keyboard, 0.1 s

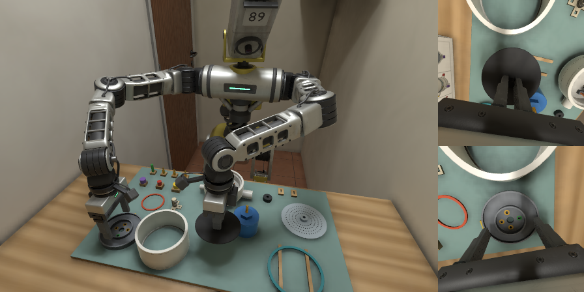R -285 523 430, 0 100 0, -16 0 -99, 83. L 1 474 390, 0 100 -1, 20 1 98, 12. Base. Camera 583, 0 53 85, 100 -1 0

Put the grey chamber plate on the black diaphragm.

L> d2 r8 w20 x2
